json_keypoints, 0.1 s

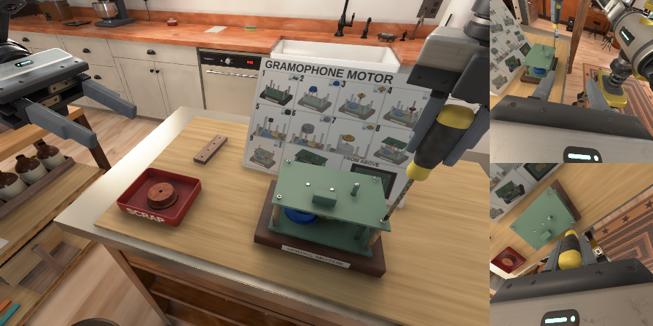R 403 -123 293, 2 -1 -100, -38 -92 1, 29. L 302 266 314, -1 -94 -35, -100 1 0, 59. Base. Head 18 41. Camera 120 26 461, 72 24 -66, 31 -95 0
{"right": {"points": [401.4, -121.5, 412.9, 412.7, -100.5, 292.8, 394.0, -145.7, 293.1]}, "left": {"points": [303.1, 377.9, 356.7, 263.0, 265.9, 314.2, 341.8, 265.4, 314.2]}, "base": [0.0, 0.0, 0.000], "head": [0.317, 0.715]}

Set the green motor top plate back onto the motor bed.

{"right": {"points": [402.0, -122.4, 410.5, 404.3, -103.4, 290.4, 404.6, -142.3, 290.5]}, "left": {"points": [303.2, 377.9, 356.5, 263.1, 265.9, 314.1, 341.9, 265.4, 314.1]}}
